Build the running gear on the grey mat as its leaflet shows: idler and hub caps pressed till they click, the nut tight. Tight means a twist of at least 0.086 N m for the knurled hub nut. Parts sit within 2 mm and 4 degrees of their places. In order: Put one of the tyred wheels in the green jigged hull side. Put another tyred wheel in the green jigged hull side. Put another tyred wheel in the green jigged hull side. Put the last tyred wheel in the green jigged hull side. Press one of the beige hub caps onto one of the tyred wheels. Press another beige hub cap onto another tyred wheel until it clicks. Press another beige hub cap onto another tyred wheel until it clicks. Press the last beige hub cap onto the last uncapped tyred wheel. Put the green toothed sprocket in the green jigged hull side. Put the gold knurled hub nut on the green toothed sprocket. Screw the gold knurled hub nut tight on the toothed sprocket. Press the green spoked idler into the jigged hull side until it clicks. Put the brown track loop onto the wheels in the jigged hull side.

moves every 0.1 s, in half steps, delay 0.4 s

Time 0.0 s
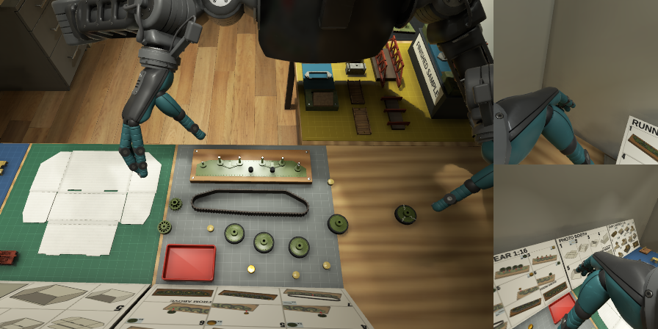C559 R461613328534583457422500438096t515488623i521606624m504606625r487607622e399611417 L579615293448563442436515575096t515512623i521394624m504394625r487393622e643656372

hold
R500496500e500496500 L500496500
R500482500e500482500 L500484500e500482500
R500466500e500468500 L500466500e500466500
R500454500e500460496 L500452500e498456498
R500446500e502462488 L500444500e496450494
R500448500e502460492 L500448500e498452496
R500452498e500456496 L500452500e500454498
R500458500e500456500 L500460500e502458500
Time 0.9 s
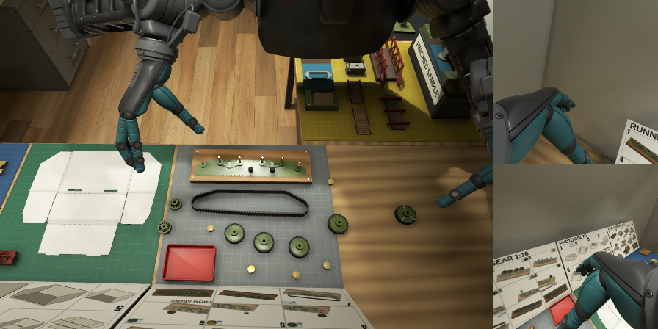C559 R461608328534583457422500438096t515488623i521606624m504606625r487607622e399608417 L579610293448563442436515575096t515512623i521394624m504394625r487393622e643652372

R500460500e500460500 L500462500e502460500
R500466500e500460504 L500464500e500462502
R500474500e498452514 L500472500e502466508
R500488500e496468514
hold
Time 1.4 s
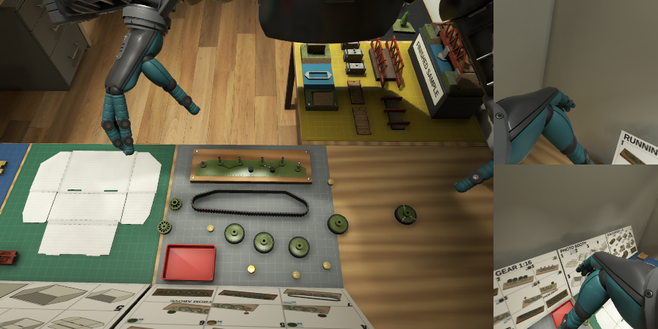C559 R461595328534583457422500438096t515488623i521606624m504606625r487607622e400597415 L579597293448563442436515575096t515512623i521394624m504394625r487393622e642640371

hold
hold
hold
hold
R500500498 L500500498 B499500500
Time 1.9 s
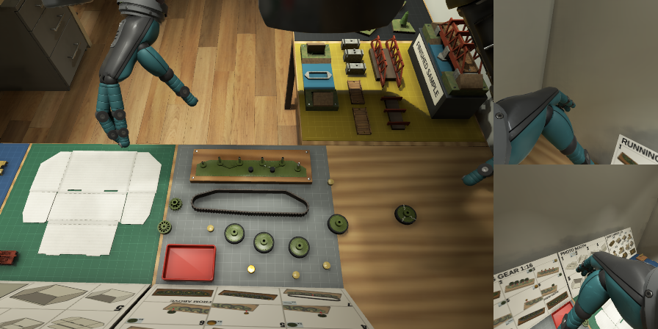C559 R461591328534583457422500438096t515488623i521606624m504606625r487607622e399589417 L579593293448563442436515575096t515512623i521394624m504394625r487393622e643633372

R500500496 L500500496 B498500500
R500500494 L500500494 B497500500
R500500490 L500500490 B495500500
R500500486 L500500486 B493500500
R500500486 L500500486 B492500500
R500500484 L500500484 B491500500
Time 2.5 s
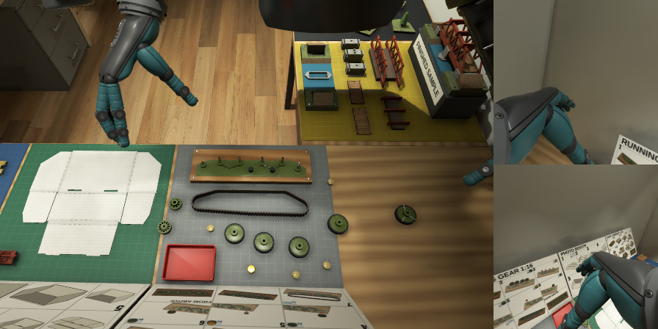C559 R461591328534583457422500438096t515488623i521606624m504606625r487607622e400589417 L579593292448563442436515575096t515512623i521394624m504394625r487393622e643633372

R499500480 L499498480 B490500500
R499500478 L499500478 B489500500
R501500476 L499500476 B488500500
R499500474 L499500474 B487500500
R499500474 L499500474 B486500500
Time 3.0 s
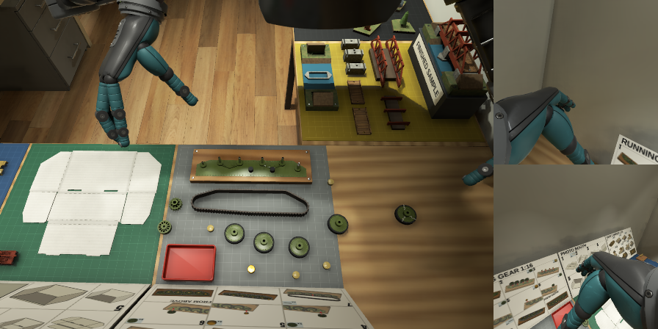C559 R461591328535583457422500438096t515488623i521606624m504606625r487607622e401593415 L579593293448563442436515575096t515512623i521394624m504394625r487393622e642633375

R499500472 L499500472 B486500500
R501500470 L499500470 B485500500
R499500468 L501500468 B484500500
R499500468 L499500468 B483500500
R499500468 L499500468 B483500499
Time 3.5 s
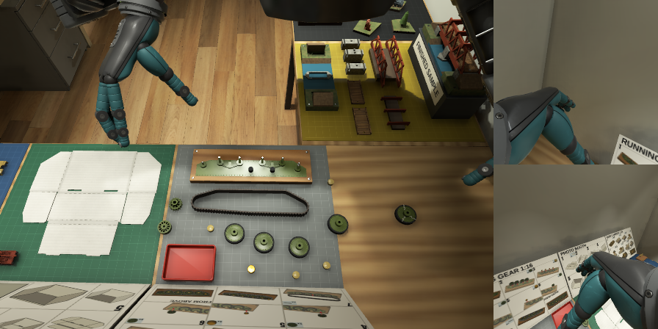C559 R461591328535583457422500438096t515488623i521606624m504606625r487607622e403598415 L579593293447563442436515575096t515512623i521394624m504394625r487393622e640632379

R499500466 L499500468e496488488 B483500499
R499500466 L499500468 B483500500
R501502468 L501500466 B483500500
R499500468 L499500466 B483500500
R499500466 L499500468 B483500500
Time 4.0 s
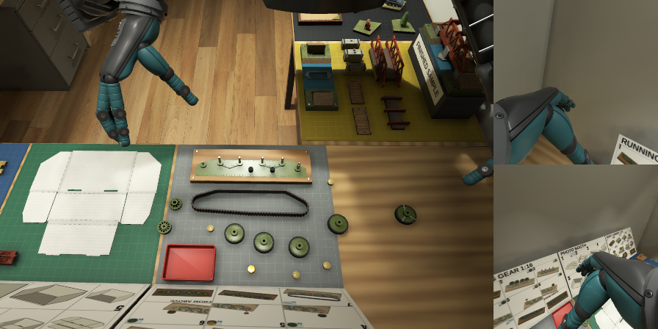C559 R461591328535583457422500438096t515488623i521606624m504606625r487607622e407601416 L579593293447563443436515575096t515512623i521394624m504394625r487393622e637630385

R499500468 L499498468 B483500500
R499500470 L501500470 B484500500
R499500470500500502500 L499500470 B485500500
R499500470 L499500470 B485500500
R499498472 L499500472 B486500500
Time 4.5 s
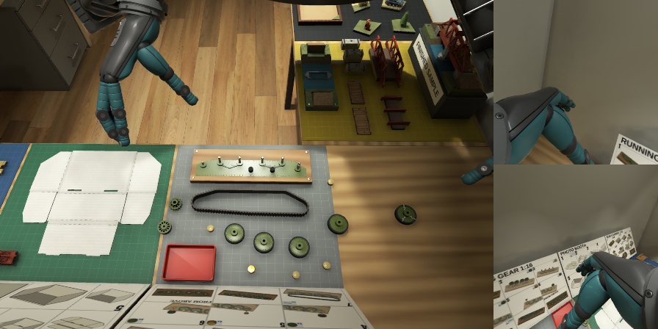C559 R461591329535583457422501438096t515488623i521606624m504606625r487607622e411603419 L579593293447563443436515575096t515512623i521394624m504394625r487393622e635627391

R499500476e508498488 L499500476 B487500500
R499500476e506496490 L499500476 B488500500
R499500478 L499500478 B489500500
R499500480 L499502482 B490500500
R499500482 L500500484 B491500500
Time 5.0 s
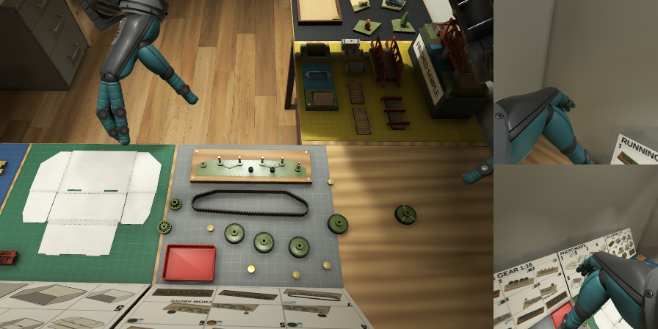C559 R461591329534584457422500438096t515488623i521606624m504606625r487607622e415604421 L579593293447563443436515575096t515512623i521394624m504394625r487393622e632625396

R500500484 L500498486 B492500500
R500500488 L500500488 B493500500
R500498490 L500500490 B495500500
R500498494 L500500492 B497500500
R500500496 B498500500
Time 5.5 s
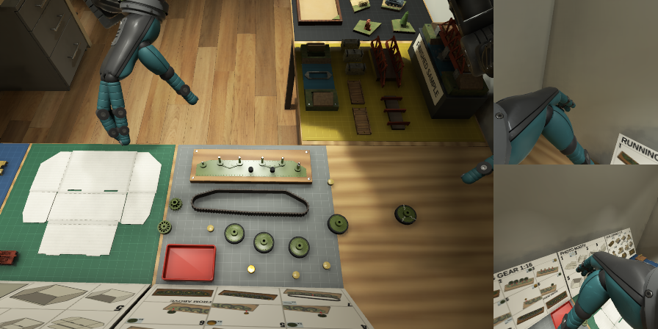C559 R461591329534584457422500438096t515488623i521606624m504606625r487607622e417603424 L579593293447563443436515575096t515512623i521394624m504394625r487393622e630623400

R500500498
L500500500
hold
hold
hold
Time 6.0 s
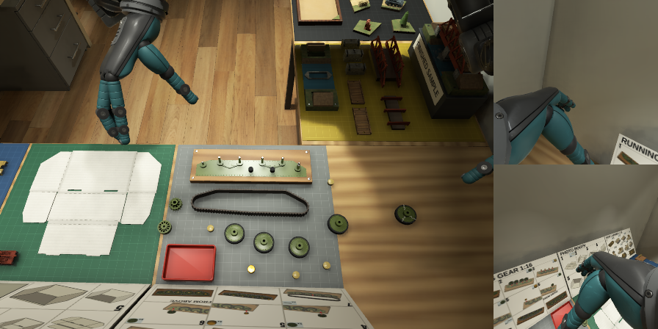C559 R461591329534584457422500438096t515488623i521606624m504606625r487607622e418603425 L579593293447563442436515575096t515512623i521394624m504394625r487393622e629622401

R508520494500494500500
R516542488502486502500
R523566481502476504500
R529582477502470504500
R531592473502468504500
